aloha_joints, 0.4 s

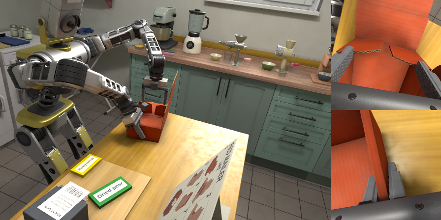R joints 110 21 -126 111 -118 55 -82, 479 -63 26, 50 6 -86, 9 -100 -2, 10. L joints 119 34 -125 100 -68 70 -29, 451 161 90, 0 0 -100, 99 11 0, 100. Torso joints 380. Base. Camera 773 -940 648, -20 86 -47, 96 28 10
[2.083, 0.592, -2.177, 1.748, -1.185, 1.222, -0.504, 0.91, 1.916, 0.366, -2.201, 1.944, -2.057, 0.958, -1.434, 0.09, 0.380, 0.000, 0.000, 0.000]

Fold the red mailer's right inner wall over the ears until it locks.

[2.052, 0.582, -2.190, 1.744, -1.209, 1.195, -0.484, 0.76, 1.907, 0.362, -2.207, 1.945, -2.084, 0.960, -1.413, 0.09, 0.380, 0.000, 0.000, 0.000]
